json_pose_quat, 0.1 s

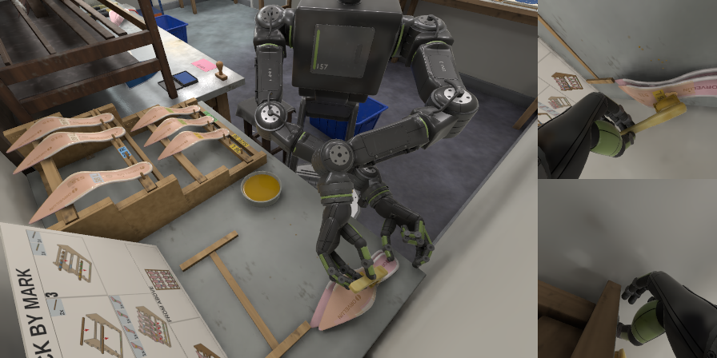R 597 213 819, 98 -2 -21, 3 100 7, 39, tips 14 20 124, 23 74 126, 6 75 125, -10 40 66, -22 39 60. L 702 107 915, 63 75 -18, -47 56 69, 3, tips 14 -41 123, 21 -57 126, 4 -60 125, -14 -61 122, -28 -65 110. Base. Camera 924 -16 1387, -65 -16 -75, -23 97 -1
{"right": {"position": [0.597, 0.213, 0.819], "rotation": [0.628, 0.035, 0.777, 0.016], "gripper": 0.039, "thumb": [0.014, 0.020, 0.124], "index": [0.023, 0.074, 0.126], "middle": [0.006, 0.075, 0.125], "ring": [-0.010, 0.040, 0.066], "little": [-0.022, 0.039, 0.060]}, "left": {"position": [0.702, 0.107, 0.915], "rotation": [0.434, -0.038, 0.768, 0.469], "gripper": 0.003, "thumb": [0.014, -0.041, 0.123], "index": [0.021, -0.057, 0.126], "middle": [0.004, -0.060, 0.125], "ring": [-0.014, -0.061, 0.122], "little": [-0.028, -0.065, 0.110]}, "base": [0.000, 0.000, 0.000]}

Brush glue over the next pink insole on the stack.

{"right": {"position": [0.597, 0.213, 0.813], "rotation": [0.624, 0.038, 0.780, 0.018], "gripper": 0.041, "thumb": [0.026, 0.018, 0.125], "little": [-0.021, 0.039, 0.060]}, "left": {"position": [0.681, 0.127, 0.904], "rotation": [0.435, -0.039, 0.769, 0.468], "gripper": 0.000, "thumb": [0.019, -0.060, 0.114], "index": [0.020, -0.044, 0.120], "middle": [0.004, -0.058, 0.125], "ring": [-0.014, -0.058, 0.121], "little": [-0.028, -0.065, 0.109]}}
